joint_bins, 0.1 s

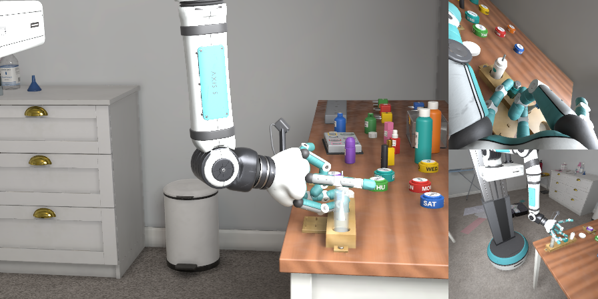R joints -13 81 95 -8 -72 114, 695 179 75, 91 34 -25, 23 -90 -38, 158, tips 0 -119 127, -20 7 94, 69 95 130, -16 22 151, -26 -9 151. Torso joints 861. Base. Camera 478 -1100 433, 0 98 -22, 100 -1 -2

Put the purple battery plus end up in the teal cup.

128 128 128 128 128 128 255 128 128 128 128 128 128 128 128 128 128 128 128 128 128 128 128 128 128 128
